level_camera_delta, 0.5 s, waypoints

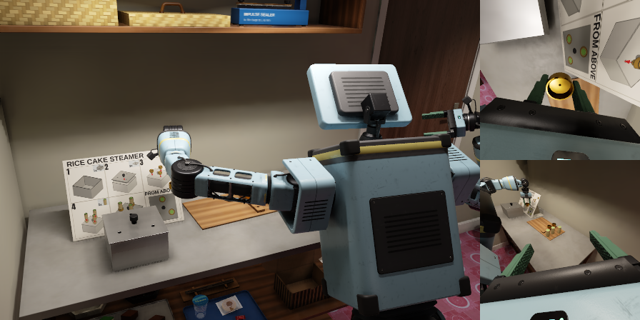R 709 406 1383, -90 25 35, 26 -34 90, 110. L -227 671 1346, 0 100 -1, -8 1 100, 46. Base. Camera 1642, 1 38 92, 100 -4 0

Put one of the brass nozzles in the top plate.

R500500500 L364483381500431500490 B500500500
